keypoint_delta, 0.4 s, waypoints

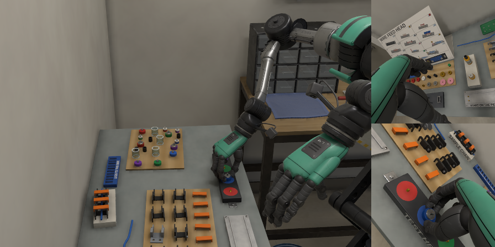R 125 794 1169, 0 100 0, -90 0 -44, 17, tips 14 31 124, 24 64 126, 6 62 126, -10 40 64, -21 39 58. L 195 505 655, 0 100 0, 90 0 44, 96, tips 15 12 123, 21 -106 124, 4 -106 125, -13 -107 122, -28 -104 102. Base. Camera 827, 0 47 89, 100 0 0

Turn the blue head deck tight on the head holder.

R500500499486500473513501526t503516495i498491497m499492496r500500496l501501496 L500500500 B500500500
